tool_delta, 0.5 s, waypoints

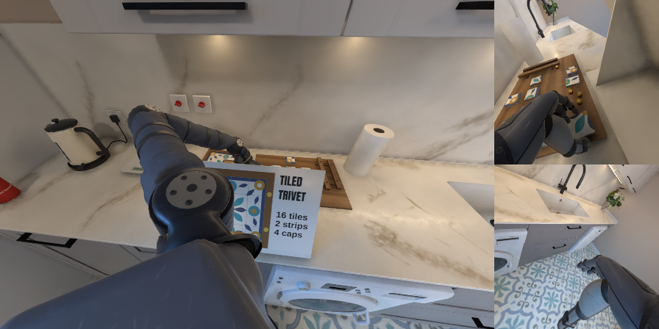R 521 323 -330, 0 100 0, 91 0 41, 96, tips 15 -12 123, 21 106 124, 4 106 125, -13 107 122, -28 104 102. L 54 578 460, 0 94 -34, -100 0 -1, 35, tips 15 -12 124, 15 -81 125, 7 -43 74, -10 -41 66, -21 -39 59. Base. Head 66 43. Camera 601, 0 68 73, 100 0 0

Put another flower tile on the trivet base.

R500500500 L500500501500501500494t500497500i500507500m500500500r500500499l500500500 B500500500
